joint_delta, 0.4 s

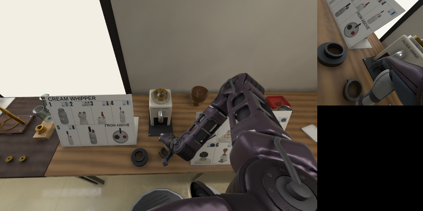R joints 77 45 -144 128 -6 -67 120, 336 -152 94, 0 0 -100, 99 14 0, 74, tips 13 -4 104, 19 83 106, 5 83 105, -8 33 55, -18 33 50. Torso joints 750. Base. Head -22 51. Camera 121 -31 725, 58 -23 -78, -37 -93 0

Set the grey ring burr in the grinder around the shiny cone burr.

R434520543454457544464500t500500500i500500500m500500500l501500499 B500500500
